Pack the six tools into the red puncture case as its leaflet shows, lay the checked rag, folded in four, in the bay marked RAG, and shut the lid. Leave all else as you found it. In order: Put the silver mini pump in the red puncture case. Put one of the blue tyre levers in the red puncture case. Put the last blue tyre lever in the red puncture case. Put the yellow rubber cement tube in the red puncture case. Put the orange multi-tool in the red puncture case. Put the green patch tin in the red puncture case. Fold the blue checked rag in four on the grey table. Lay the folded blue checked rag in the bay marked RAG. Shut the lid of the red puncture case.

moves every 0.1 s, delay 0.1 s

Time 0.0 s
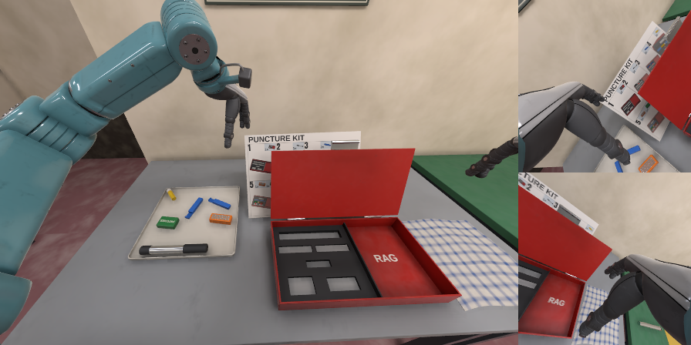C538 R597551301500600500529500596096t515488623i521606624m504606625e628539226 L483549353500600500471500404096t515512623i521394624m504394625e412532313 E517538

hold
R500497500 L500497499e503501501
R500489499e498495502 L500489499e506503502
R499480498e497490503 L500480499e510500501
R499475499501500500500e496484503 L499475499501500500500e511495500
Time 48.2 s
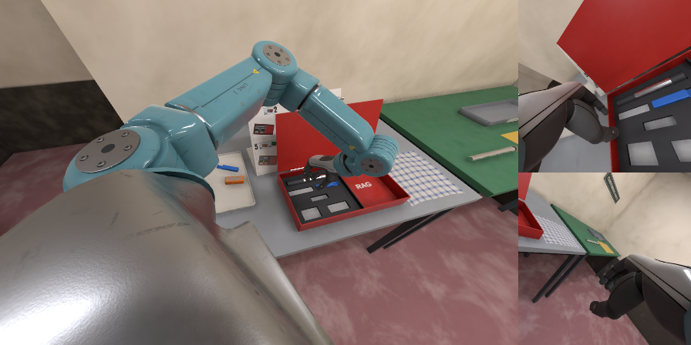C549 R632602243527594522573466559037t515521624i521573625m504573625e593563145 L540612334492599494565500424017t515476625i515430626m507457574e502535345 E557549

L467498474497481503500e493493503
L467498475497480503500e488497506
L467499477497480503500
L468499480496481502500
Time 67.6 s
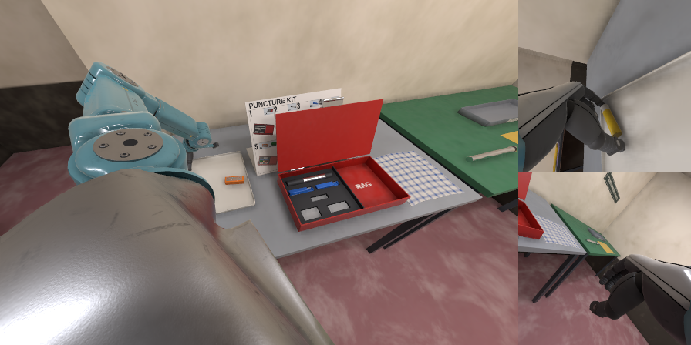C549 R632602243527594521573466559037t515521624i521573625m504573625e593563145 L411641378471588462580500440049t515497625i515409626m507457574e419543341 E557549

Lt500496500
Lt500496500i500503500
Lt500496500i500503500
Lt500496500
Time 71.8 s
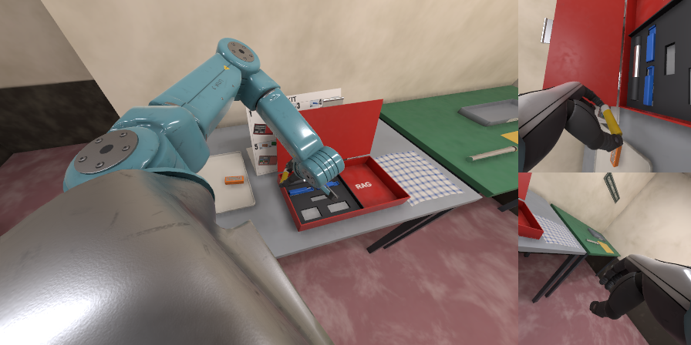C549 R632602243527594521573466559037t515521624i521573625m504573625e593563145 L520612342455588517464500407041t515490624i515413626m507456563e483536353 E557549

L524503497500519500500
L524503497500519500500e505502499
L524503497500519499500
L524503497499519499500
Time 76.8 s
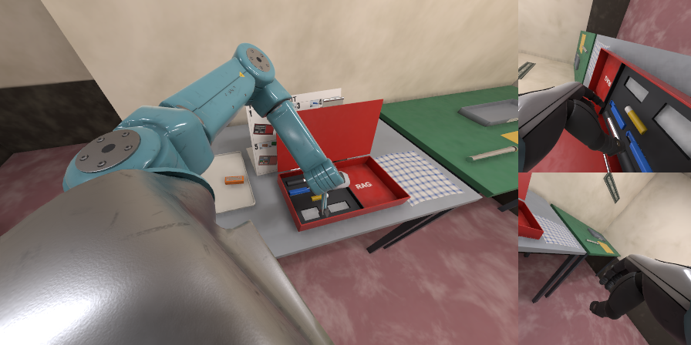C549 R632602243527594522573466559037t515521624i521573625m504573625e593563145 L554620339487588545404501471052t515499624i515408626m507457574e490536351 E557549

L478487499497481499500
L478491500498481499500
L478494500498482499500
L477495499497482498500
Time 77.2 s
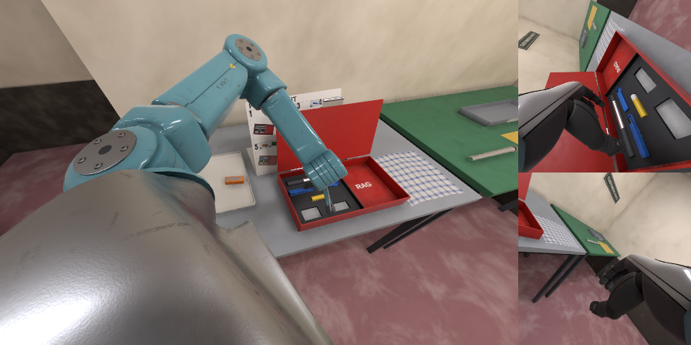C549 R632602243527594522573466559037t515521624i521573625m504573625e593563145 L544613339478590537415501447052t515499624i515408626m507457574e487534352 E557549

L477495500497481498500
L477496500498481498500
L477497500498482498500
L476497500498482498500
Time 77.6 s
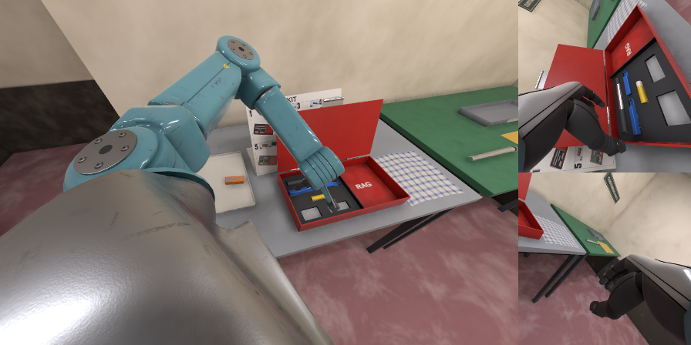C549 R632602243527594522573466559037t515521624i521573625m504573625e593563145 L534611338472592526433501426052t515499624i515408626m507457574e483535353 E557549

L475498501498481498500
L474498502499481498500
L473498503499482497500
L470500504499482497500
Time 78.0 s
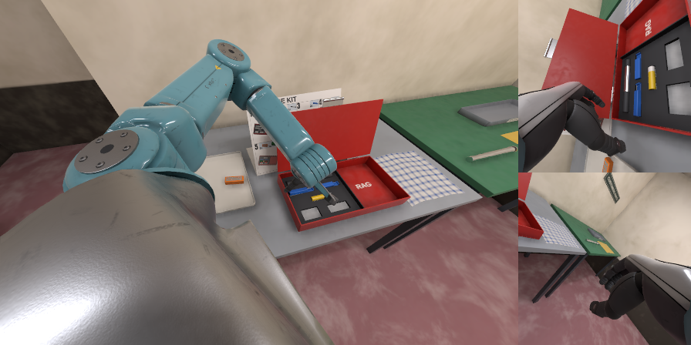C549 R632602243527594522573466559037t515521624i521573625m504573625e593563145 L523610338470594516456501410052t515499624i515408626m507457574e477536354 E557549

L467501507499482497500
L463503511499482498500
L459505514499482498500
L456508518499484497500
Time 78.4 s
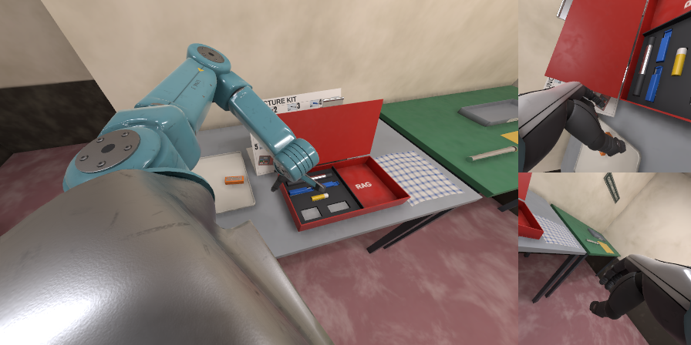C549 R632602243527594522573466559037t515521624i521573625m504573625e593563145 L509611340471596506481501402052t515499624i515408626m507457574e465538355 E557549

L454510523500487498500
L455513526500491499500
L457515528500494499500
L458517528500495499500
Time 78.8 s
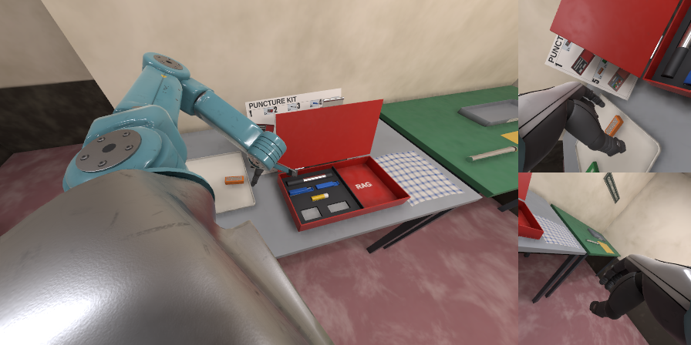C549 R632602243527594522573466559037t515521624i521573625m504573625e593563145 L490615349474597500501500400052t515499624i515408626m507457574e440542352 E557549

L460517528501496499500
L468519522501497500500
L480523513
L492523506
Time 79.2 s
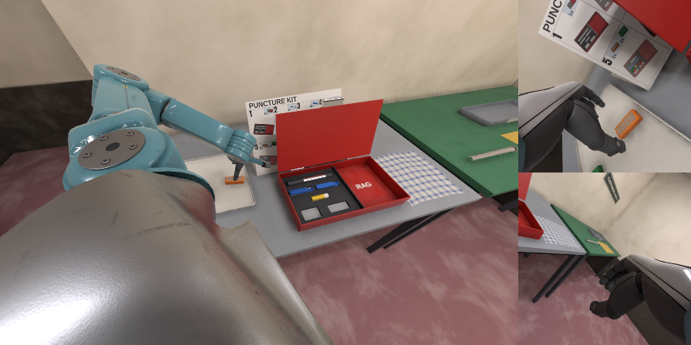C549 R632602243527594522573466559037t515521624i521573625m504573625e593563145 L474623360475597498508500400052t515499624i515408626m507457574e422544342 E557549

L498519503
L500512501
L500505499
hold
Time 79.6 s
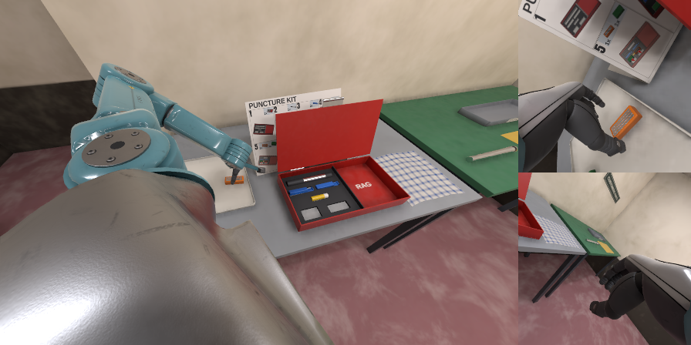C549 R632602243527594521573466559037t515521624i521573625m504573625e593563145 L471631362475597498508500400052t515499624i515408626m507457574e424544344 E557549

L500500500
hold
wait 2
L501506500500499499500t500494500i500505500
L501513500t500488500i500511500
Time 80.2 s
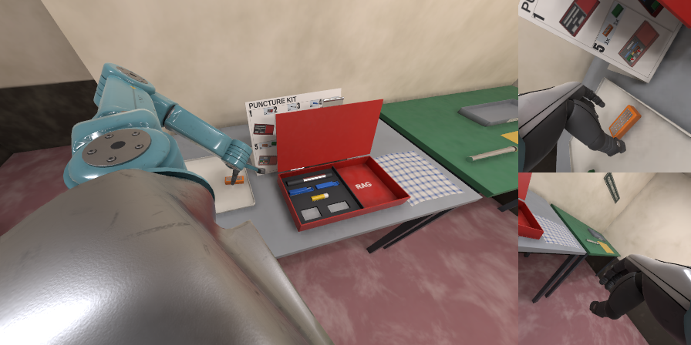C549 R632602243527594522573466559037t515521624i521573625m504573625e593563145 L471631362475597498508500400052t515499624i515408626m507457574e424544344 E557549

L501516500t500488500i500511500
L501515500500499500500t500489500i500511500
L501511499t500498500i500502500
L500508500t500492499i500508499m500500499
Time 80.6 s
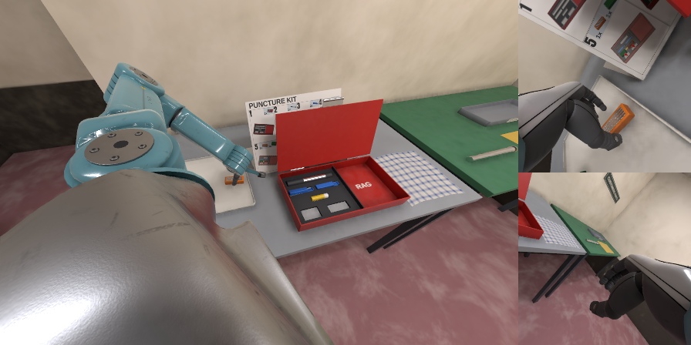C549 R632602243527594521573466559037t515521624i521573625m504573625e593563145 L472637362476597498509500400033t515487624i515420626m507457574e429545346 E557549

L500505500t500499500i500504500m500500501
L500503500t500497500
Lt500496500i500505500m499500500
Lt500487498i501513497m500500497
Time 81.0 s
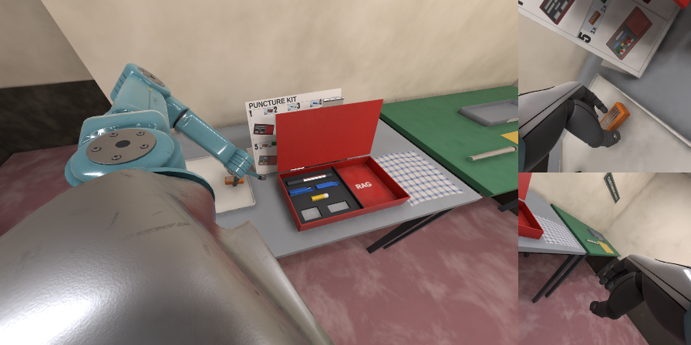C549 R632602243527594521573466559037t515521624i521573625m504573625e593563145 L472639362476597498510500400027t515483624i515425625m507457574e431545347 E557549

Lt500499500i500501500m499500500
Lt500503501i500495501m500500501
Lt500506501i499492501
Lt500499500i500502500
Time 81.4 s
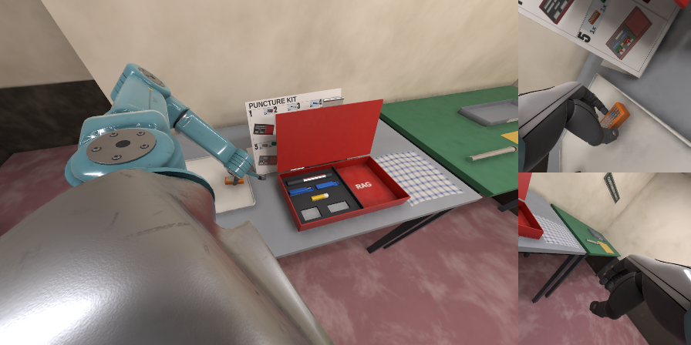C549 R632602243527594521573466559037t515521624i521573625m504573625e593563145 L472639362476597498510500400021t515478624i516429625m506457574e431545347 E557549

Lt500494500i500505500
Li500505500
Lt500495500i500505500
Lt500499500i500505500
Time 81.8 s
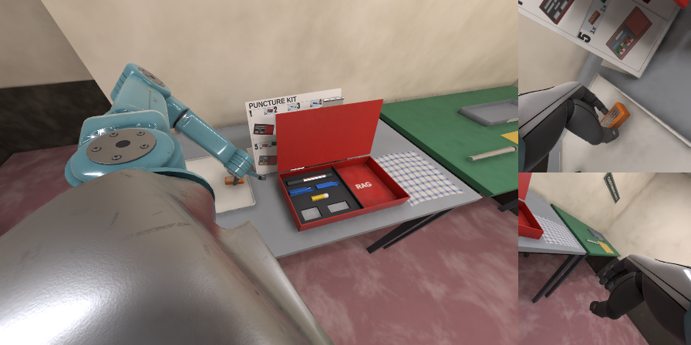C549 R632602243527594521573466559037t515521624i521573625m504573625e593563145 L472639362476597498510500400017t515476624i516430626m506457574e431545347 E557549

Lt500501500i500505500
Lt500495499i500504499
Lt501486497i501511497m500500497
Lt502478494i503517494
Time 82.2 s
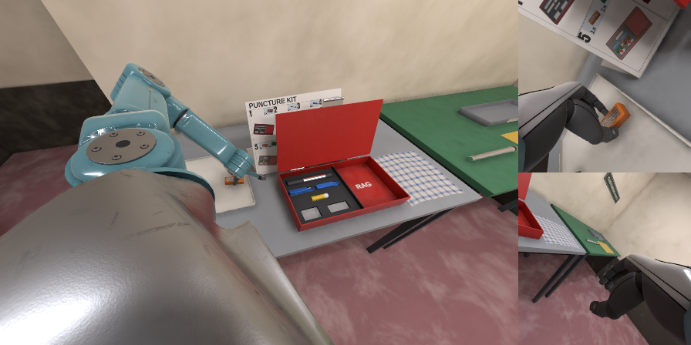C549 R632602243527594521573466559037t515521624i521573625m504573625e593563145 L472639362476597498510500400016t515476625i515434626m506457574e431545347 E557549

Lt502479493i503519493m500500497
L500498500t502478493i503520493m500500497
L500488500m500500497
L502475500m500500497
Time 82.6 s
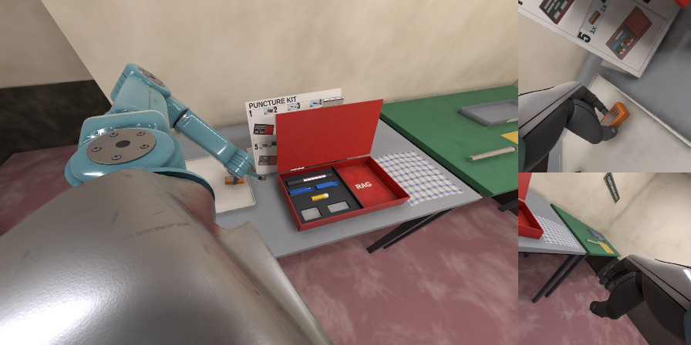C549 R632602243527594521573466559037t515521624i521573625m504573625e593563145 L471639362476597498509500400013t516473624i516434625m506457570e430545347 E557549

L508464497m500500497
L516461494
L531469490500498500500m500500497
L544481486
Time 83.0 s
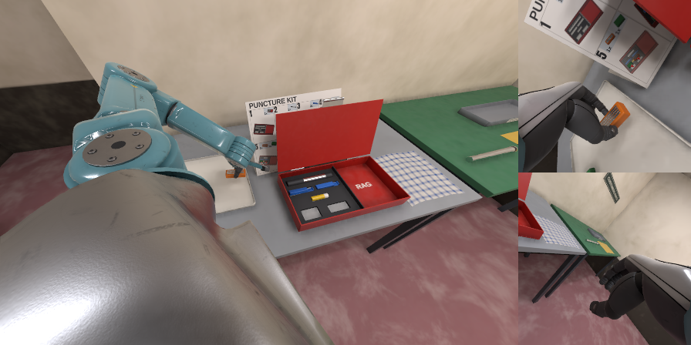C549 R632602243527594522573466559037t515521624i521573625m504573625e593563145 L475626361476597498510500400013t516473624i516434625m506456567e425544345 E557549

L551490484500498500500e556503523
L552493484500497501500t502479494m500499498
L551495483499497501500
L552495483500497500500
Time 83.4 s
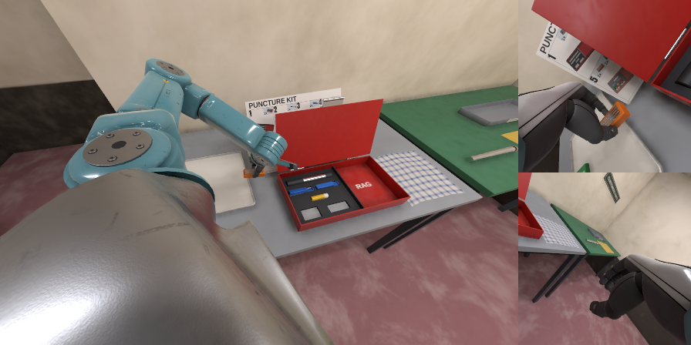C549 R632602243527594521573466559037t515521624i521573625m504573625e593563145 L495620354476597497513500401013t515473624i516434625m506456564e447544353 E557549

L552496483
L552496483500498500500
L551496483499497500500e559493492
L551496484e558485488
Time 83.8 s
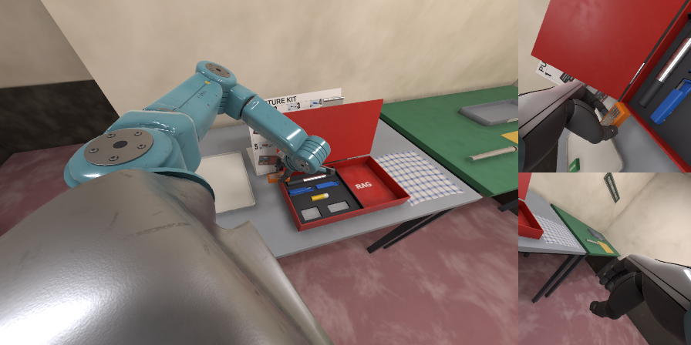C549 R632602243527594521573466559037t515521624i521573625m504573625e593563145 L517618347475597496517500401013t516473624i516434625m506455563e473546355 E557549

L552495484500498499500e556484483
L552495483500497499500e552491479
L551496484e550493475
L551497484500498500500e548493471
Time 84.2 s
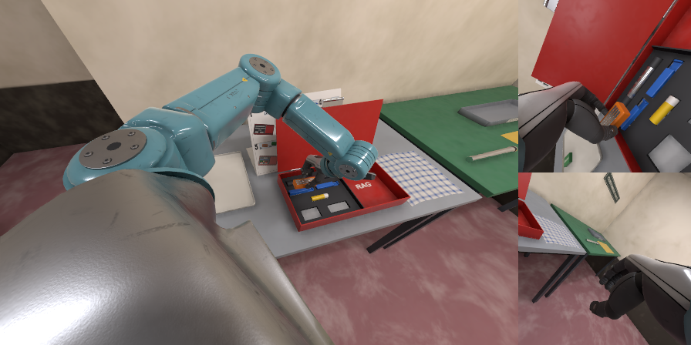C549 R632603243527594521573466559037t515521624i521573625m504573625e593563145 L540617340476597495521500402013t516473624i516434625m506455563e497541348 E557549

L552498484500498500500
L551500484500498499500
L541512486500498499500
L531523490
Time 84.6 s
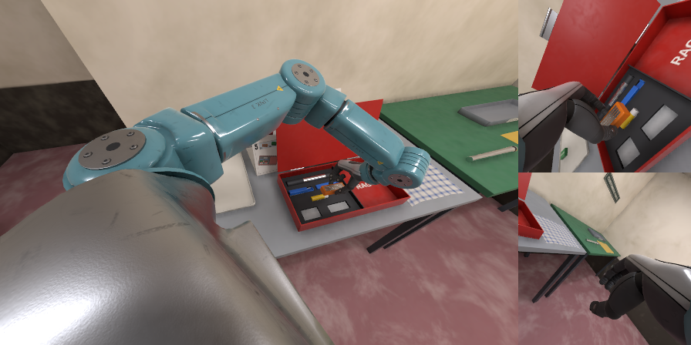C549 R632602243527594521573466559037t515521624i521573625m504573625e593563145 L562616333476597494524500403013t516473624i516434625m506455563e516541334 E557549

L517531495
L506532499
L500526501e501520494
L499517501
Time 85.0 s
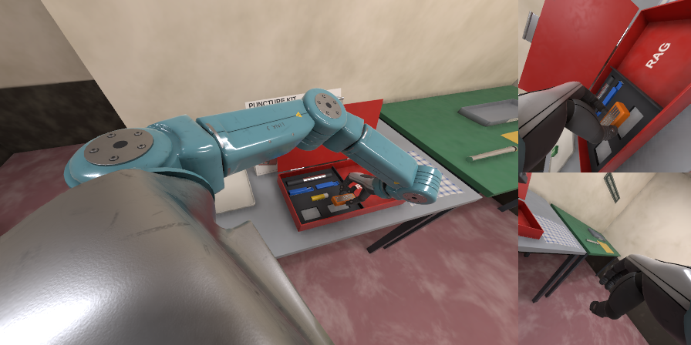C549 R632602243527594521573466559037t515521624i521573625m504573625e593563145 L571627330476597493525500403013t516473624i516434625m506455563e524550325 E557549

L499509501
hold
L500500500
hold
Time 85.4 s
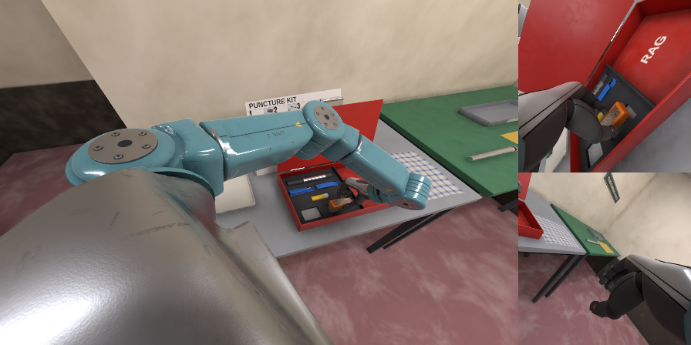C549 R632603243527594521573466559037t515521624i521573625m504573625e593563145 L570633331476597494525500403013t516473624i516434625m506455563e524554324 E557549

L500499500500499500500
hold
hold
hold
L500504500501499500500
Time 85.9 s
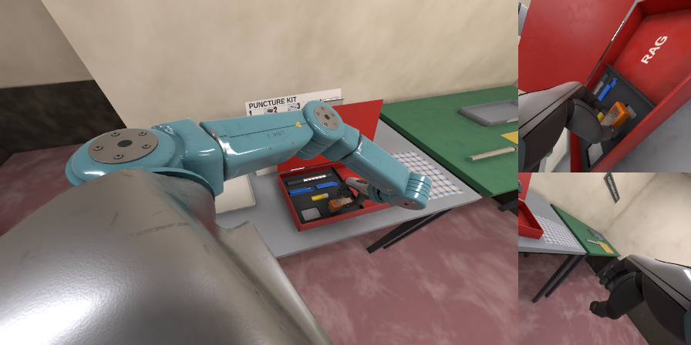C549 R632603243527594521573466559037t515521624i521573625m504573625e593563145 L570632331476597493526500403013t516473624i516434625m506455563e524554324 E557549

L500509500
L500510500500498501500
L501508500
L501506500
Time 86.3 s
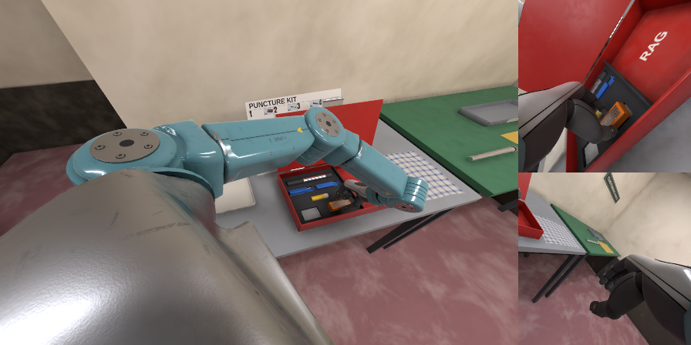C549 R632603243527594521573466559037t515521624i521573625m504573625e593563145 L570636331476597493528500404013t516473624i516434625m506455563e525556322 E557549

L500504500
L500502500
L500501500
hold
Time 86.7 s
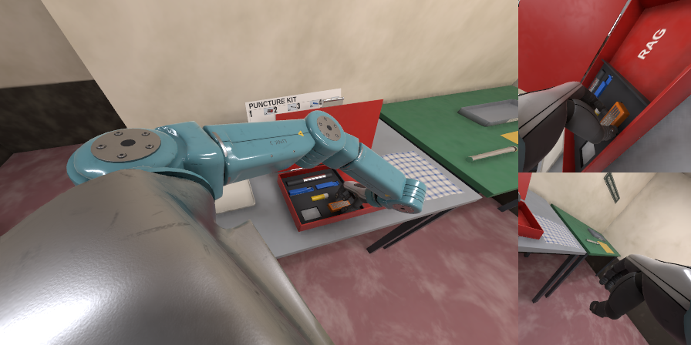C549 R632603243527594521573466559037t515521624i521573625m504573625e593563145 L571637331476597493528500404013t516473624i516434625m506455563e525558320 E557549

hold
Lt502484496i502515496
L500500501t500495499i500505499
Lt500501500i500499500
Lt500501500i500499500
Lt500502500i500498500
Lt500502500i500498500
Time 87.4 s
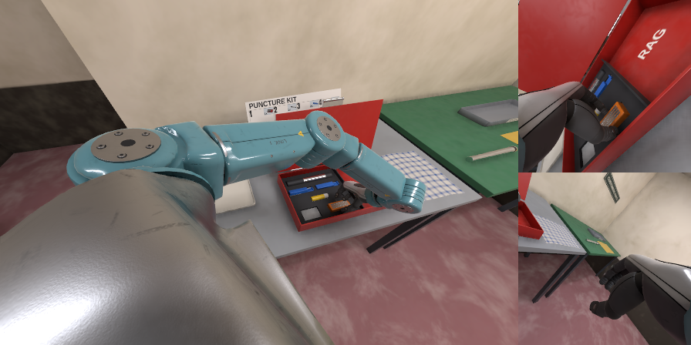C549 R632603243527594521573466559037t515521624i521573625m504573625e593563145 L571637331476597493528500404016t515475624i516432626m506455563e525558321 E557549

Lt500505500i500495500m500500502
Li500495500m500501506
Lt500503500m500502507
L500500500t500502500i499499500m500501507
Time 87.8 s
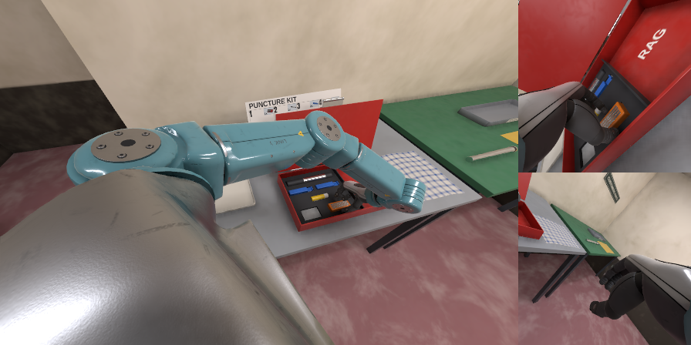C549 R632603243527594521573466559037t515521624i521573625m504573625e593563145 L571637331476597493528500404021t515478624i516428626m506456565e525558321 E557549

Lt500502500m500500505
Lm500499504
L500497500t500502500
L500486500t500503500
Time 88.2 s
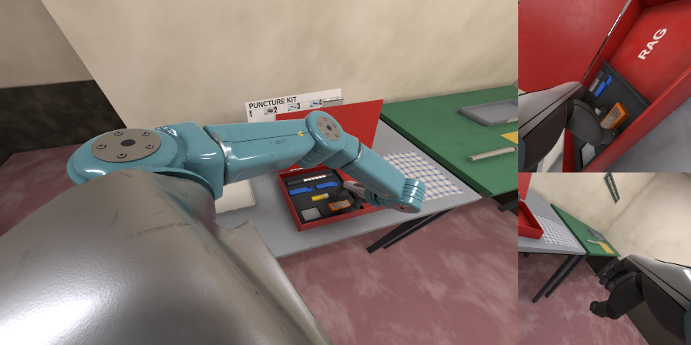C549 R632603243527594521573466559037t515521624i521573625m504573625e593563145 L571637331476597493528500404022t515479624i515426626m506457573e525558321 E557549

L499474500
L498461501501499500500t500501500
L493455502501498500500t500499500
L476464503500493499500e481471527
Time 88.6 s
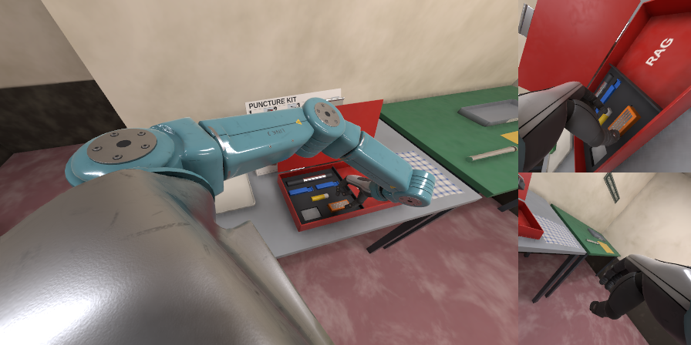C549 R632603243527594522573466559037t515521624i521573625m504573625e593563145 L570627331476597494529501404025t515481624i515426626m506456574e524551325 E557549

L457478505500488498500e472474533
L446490508501485498500e467478533
L444496508501484498500e466481529
L444500507501484498500e465489526
